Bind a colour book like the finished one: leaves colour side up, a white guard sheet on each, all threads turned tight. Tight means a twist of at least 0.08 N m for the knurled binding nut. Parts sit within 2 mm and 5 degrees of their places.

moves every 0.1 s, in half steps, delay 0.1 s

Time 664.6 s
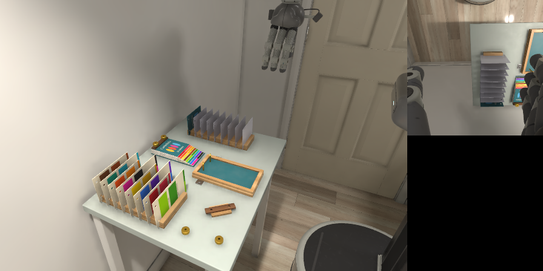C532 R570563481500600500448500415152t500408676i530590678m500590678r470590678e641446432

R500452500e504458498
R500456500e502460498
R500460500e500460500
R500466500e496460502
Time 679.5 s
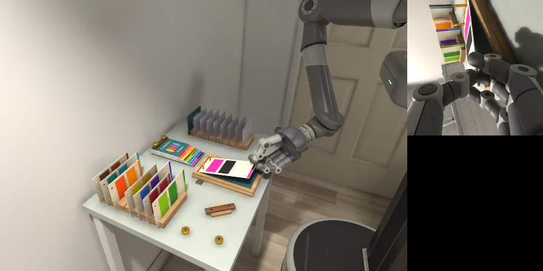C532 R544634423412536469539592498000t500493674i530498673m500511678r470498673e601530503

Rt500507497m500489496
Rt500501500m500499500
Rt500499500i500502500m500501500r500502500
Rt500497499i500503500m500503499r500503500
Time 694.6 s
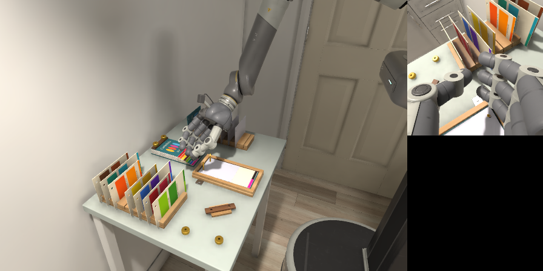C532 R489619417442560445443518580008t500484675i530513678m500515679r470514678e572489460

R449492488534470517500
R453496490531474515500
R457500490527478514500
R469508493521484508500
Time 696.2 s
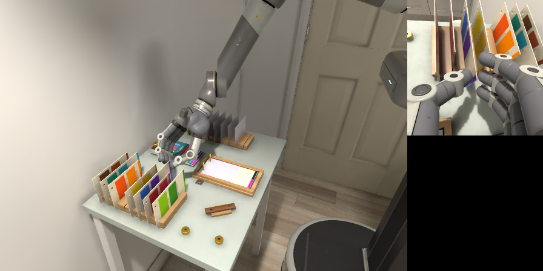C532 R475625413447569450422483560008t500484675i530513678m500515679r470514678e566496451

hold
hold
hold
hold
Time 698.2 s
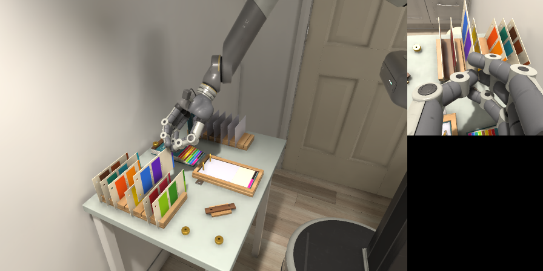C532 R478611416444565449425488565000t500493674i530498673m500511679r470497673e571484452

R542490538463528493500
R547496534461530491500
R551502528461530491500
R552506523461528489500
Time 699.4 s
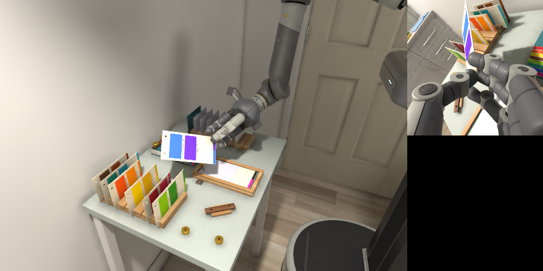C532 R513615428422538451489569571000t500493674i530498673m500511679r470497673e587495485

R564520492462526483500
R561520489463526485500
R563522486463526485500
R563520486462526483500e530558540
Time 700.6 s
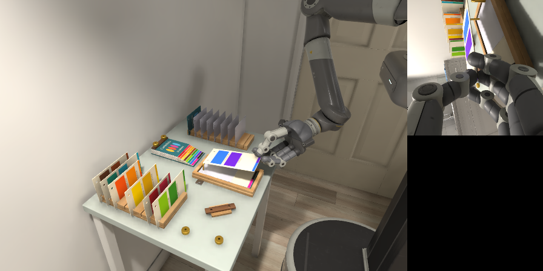C532 R548627421411534469535594502000t500492674i530498673m500511678r470497673e603526504

R500500498500500500500
hold
R500500500
R496500502
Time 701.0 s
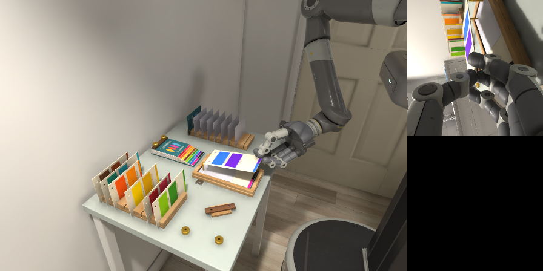C532 R548627421411534469535594502000t500492674i530498673m500511678r470497673e603527504

R487502507500502502500
R481506508
R481508508500502502500e500508500
R486508505
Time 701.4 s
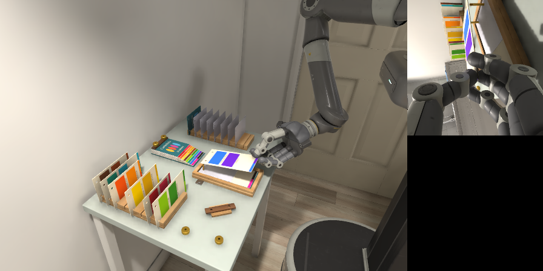C532 R545628423411533469534594501000t500492674i530498673m500511678r470497673e602527503

R494510505
R498512502t500513494m500479491
R500512500
R500512500500500498500
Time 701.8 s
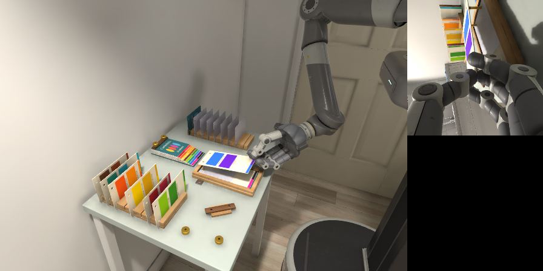C532 R543631423410532470534594501000t500492675i530498673m500511678r470497673e602530503

R500510500497500494500
R498510500495500490500
R496510500495502490500
R496508500497500492500
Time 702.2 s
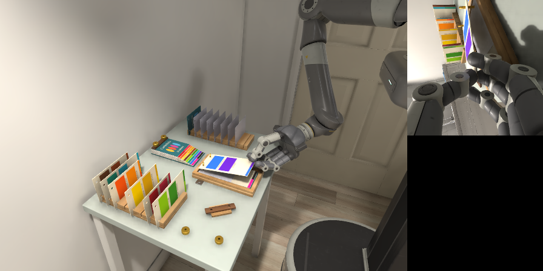C532 R543633423412536469539592498000t500492675i530498673m500511678r470497673e600528502

R498506498
R498502500500500498500
R500500500
hold
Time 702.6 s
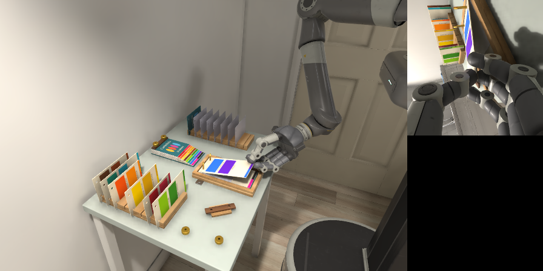C532 R542634423413538469541591498000t500492675i530498673m500511678r470497673e599527501

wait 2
Rt500507497m500489496
Rt500499500m500499500
Rt500498500i500502500m500501500r500502500
Rt500497499i500503500m500503499r500503500
Rt500497499i500505500m500504499r500505500
Rt500497500i500505501
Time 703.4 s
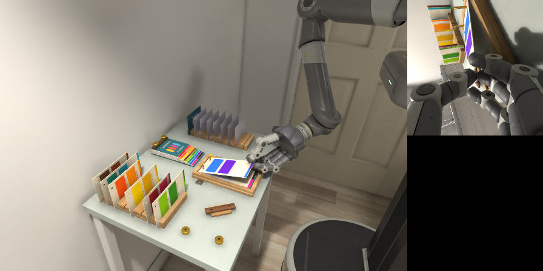C532 R543634423413538469541591498001t500489675i530500673m500513678r470499673e599527501

Rm500503500
hold
R504500498r500501500
R513500493
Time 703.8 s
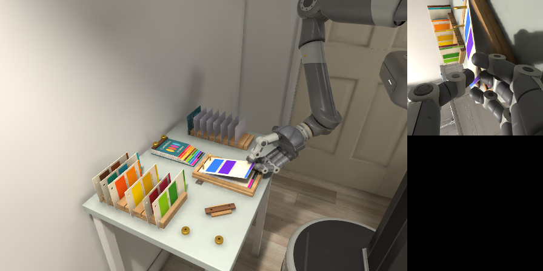C532 R543634423413538469541591498006t500487675i530504674m500517678r470502673e599527501

R523500490
R531500487
R531494487
R525484490t500499500i500504501m500498500r500505502
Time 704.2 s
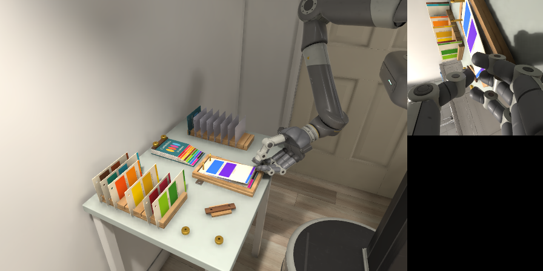C532 R548634421413538469541591498007t500487675i530504674m500517678r470503673e600529502

R516480499504496502500t500498501i500507503r500508504
R503480514511490507500i500508503m500498500r500509504e511470509
R495480531521482514500t500498501i500506503r500507503
R492482547530474519500i500504502
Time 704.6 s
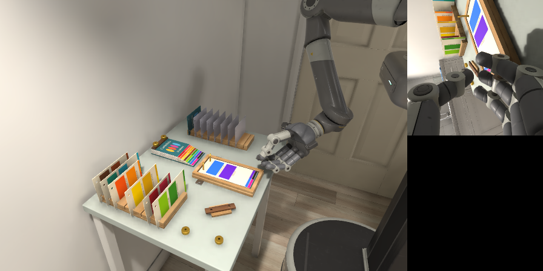C532 R550629423413537466536593509006t500485676i530511677m500515678r470511677e603524504

R491482553536470519500
R491482557538472517500t500499500i500502500r500502501
R493482557538474517500
R495482559540472517500t500499500i500501500
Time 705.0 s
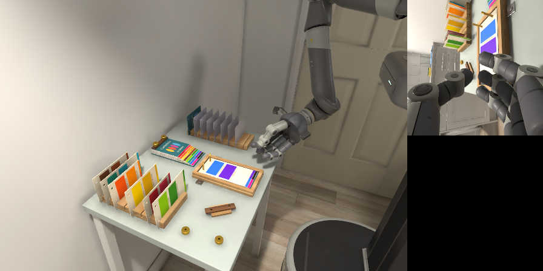C532 R549625435417536458518589541007t500484676i530514678m500515678r470514678e604509503

R497480558540472517500
R497478558539474515500
R499478560539474513500
R499478560539474515500
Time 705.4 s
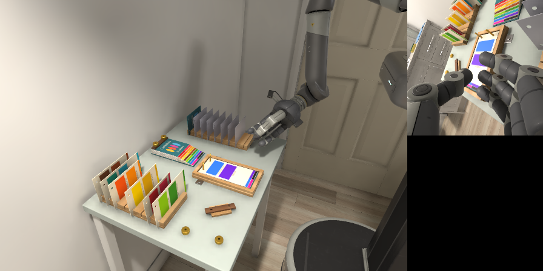C532 R549621449422541452497573568007t500484676i530514678m500515678r470514678e606495500

R499478560539474515500
R499478560539474513500
R499478558539472511500
R499478558539472513500
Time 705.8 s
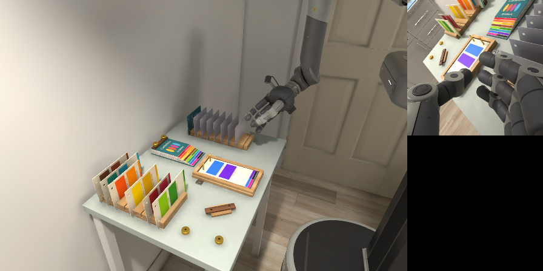C532 R549616462428548450474548584007t500484676i530514678m500515678r470514678e608484496

R499480556539472513500
R497484556539472511500
R495486555539470511500
R493488553537468511500
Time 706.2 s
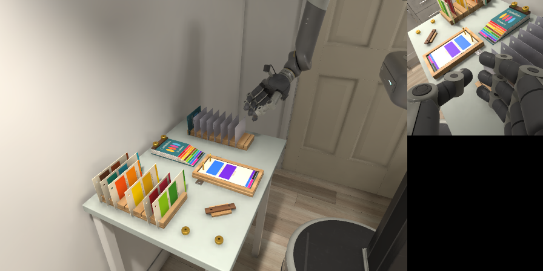C532 R548612474434557451452518586007t500484676i530514678m500515678r470514678e610477493

R490494551535466511500
R488502547535466511500
R486512541533466509500
R485522533527468508500
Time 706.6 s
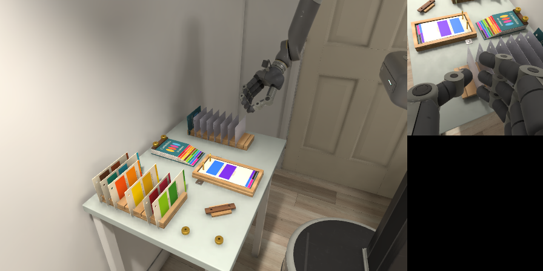C532 R546613485442565451430492571007t500484676i530514678m500515678r470514678e609476491

R488530523519476506500
R491534513512486505500
R496528504506494501500
R498512502
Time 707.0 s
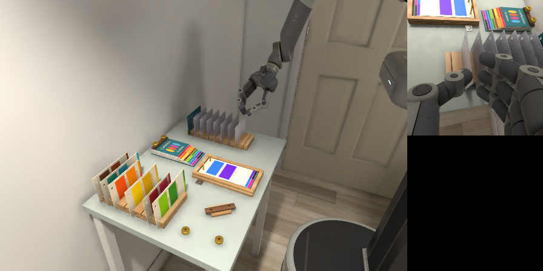C532 R544620488447568450422483560007t500484676i530514678m500515678r470514678e606481493

hold
hold
hold
R500510500
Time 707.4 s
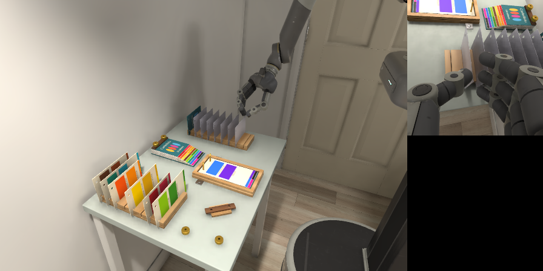C532 R544620489447569450422483560007t500484676i530514678m500515678r470514678e606482493

R500520500
R502520500
R504518498
R506516495
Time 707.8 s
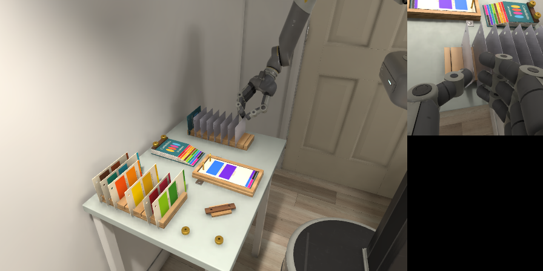C532 R545624488447568450422483560007t500484676i530514678m500515678r470514678e606485495

R508512497
hold
hold
R502500498
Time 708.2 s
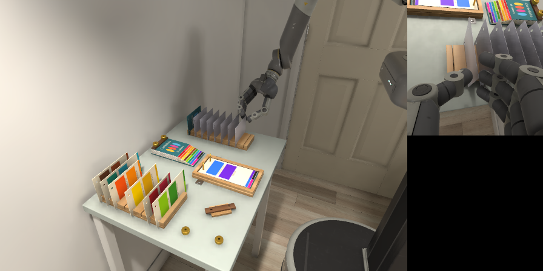C532 R546626488447568450422483560007t500484676i530514678m500515678r470514678e606486496

hold
R500500500
Rt500504500i500496500m500495500r500496500
Rt500505500i500495500r500495500
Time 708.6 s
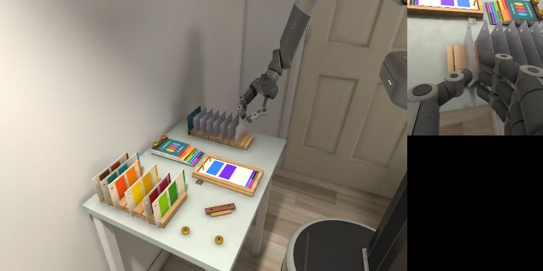C532 R546626488447569450422483560006t500484676i530514678m500514678r470514678e606486496

Ri500495500m500494500r500495500
Rt500505500i500495500m500495500r500495500
Rt500504498i500498499m500497499r500498499
Rt500512494i500495497m500493496r500495497
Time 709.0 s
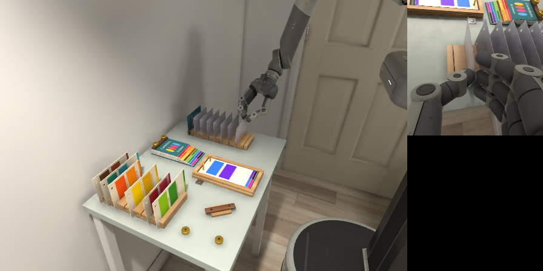C532 R546626488447569450422483560000t500488676i530508678m500510679r470508678e606486496

R500498500t500518490i500492495m500489494r500492495
R500494500t500519490i500492496m500488494r500492496
R500488500t500516492m500486495r500494498
R500476500m500485494
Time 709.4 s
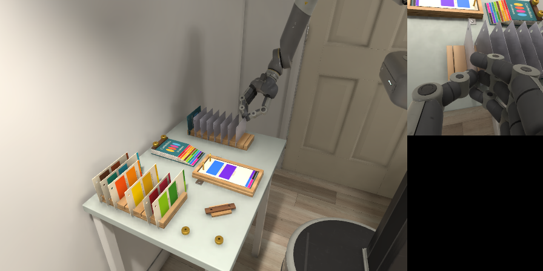C532 R546624488447569450422483560000t500493674i530500673m500511678r470500674e606485495

R500464500m500484494
R500452500i500499500m500483493r500499500
R500446498498502500500m500482493
R497464484492510497500
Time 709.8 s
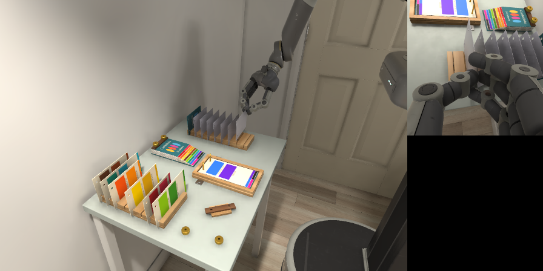C532 R546616488446569451422483561000t500494673i530499673m500512678r470499674e608479493

R495488468483518493500i500499500r500499500
R492506457473528492500
R493516448465534489500
R495520444463534487500
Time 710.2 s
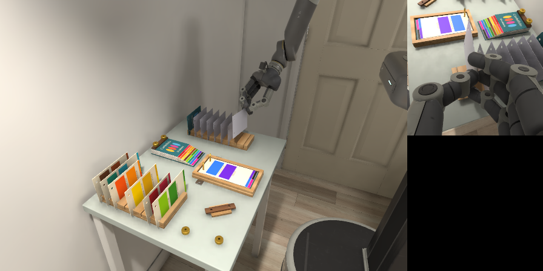C532 R544615479441563449436501577000t500494673i530498673m500512678r470498674e608477492

R491518445463534487500
R493520444461532487500
R493520448461532487500
R493518448461532485500
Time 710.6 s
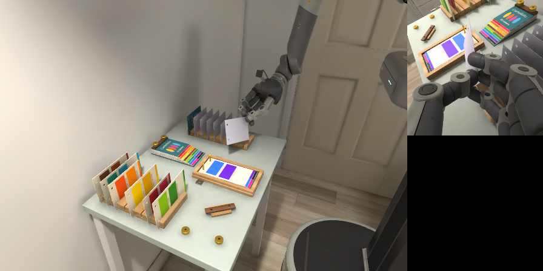C532 R542619467434554448459531585000t500494673i530498673m500512678r470498674e605484495

R493516448461532485500t500513494m500481492
R495518448461530485500
R496516450459530486500
R494514450459530486500
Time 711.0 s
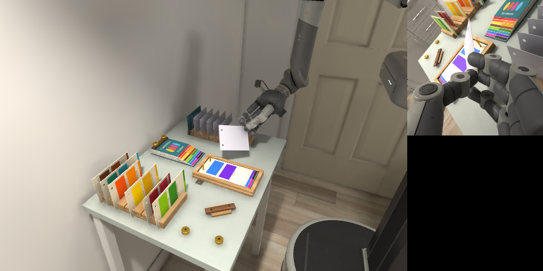C532 R541622455427546449484561578000t500494674i530498673m500512678r470498674e603493497

R494514450461530487500
R494512450461530487500
R494510452459530486500
R494510452459530486500
